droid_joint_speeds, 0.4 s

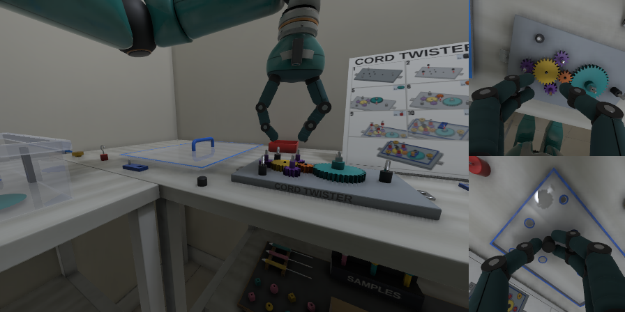R joints 108 90 -72 110 98 -85 -93, 498 -319 22, 0 0 -100, -74 67 -1, 11, tips 0 -15 145, 12 14 146, -12 14 146. L joints 120 58 -66 108 -80 99 1, 480 100 83, -1 2 -100, 24 -97 -2, 33, tips 0 26 145, 12 -24 147, -12 -24 146. Torso joints 308. Base. Head 28 12. Camera 169 44 103, 86 46 -21, 47 -88 0

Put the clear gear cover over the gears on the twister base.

[0.03, 0.02, 0.02, 0.01, 0.02, -0.03, 0.00, 1.00, 0.000, 0.043, -0.021, 0.000, -0.032, -0.014, 0.000, -0.033, -0.014, -0.09, 0.69, 0.03, 0.26, 0.14, -0.06, -0.14, 0.74, 0.000, 0.000, 0.000, 0.000, 0.000, 0.000, 0.000, 0.000, 0.000, -0.013, 0.000, 0.000, 0.000, 0.00, 0.00]
